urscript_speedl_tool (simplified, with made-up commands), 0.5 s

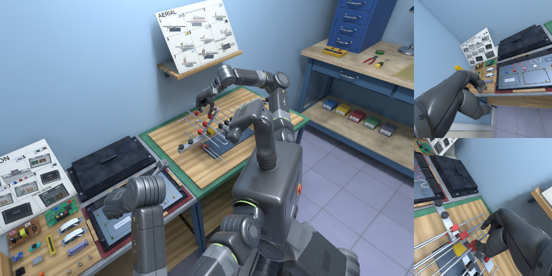R -49 673 973, 0 100 -1, -93 0 37, 19, tips 15 23 124, 15 70 125, 6 44 74, -10 40 66, -21 39 59. L -271 616 386, -9 99 4, 92 10 -39, 35, tips 15 -22 124, 23 -72 125, 6 -72 125, -10 -40 66, -21 -39 60. Base. Camera 1739, -4 66 75, 100 6 0

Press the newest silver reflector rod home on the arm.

right: speedl(in_tool([0.001, 0.000, -0.008, 0.00, 0.00, 0.00]), a=5)
right: rq_move(211)
right: set_thumb([0.002, 0.004, 0.000])
right: set_index([0.000, 0.000, 0.000])
right: set_middle([0.000, 0.000, 0.000])
right: set_ring([0.000, 0.000, 0.000])
right: set_little([0.000, 0.000, 0.000])
left: speedl(in_tool([0.000, -0.001, 0.000, 0.00, 0.00, 0.00]), a=5)
left: rq_move(162)
left: set_thumb([0.000, 0.000, 0.000])
left: set_index([0.000, 0.000, 0.000])
left: set_middle([0.000, 0.000, 0.000])
left: set_ring([0.000, 0.000, 0.000])
left: set_little([0.000, 0.000, 0.000])
set_base([0.000, 0.000, 0.000])
